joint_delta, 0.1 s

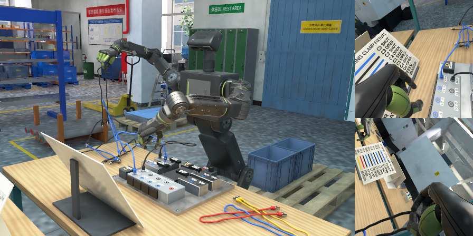R joints 36 118 -16 110 136 -39 -37, 421 -396 464, 52 -1 -85, 70 57 42, 0, tips 17 34 107, 19 50 108, 7 45 63, -10 43 56, -22 42 51. L joints 86 37 -74 52 113 -77 -32, 605 219 230, -23 -19 -95, -64 77 1, 15, tips 15 -26 124, 15 -68 126, 6 -43 74, -10 -40 66, -21 -39 60. Torso joints 452. Base. Camera 1358 1113 612, -69 -69 -23, -71 70 3

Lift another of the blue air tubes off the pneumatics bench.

R500500501500500499500500t501508496i502492494m500500500r500500500l501499501 L500500500500500500500501t500500501i500500500m500499500r500500499l500500500 B500500500
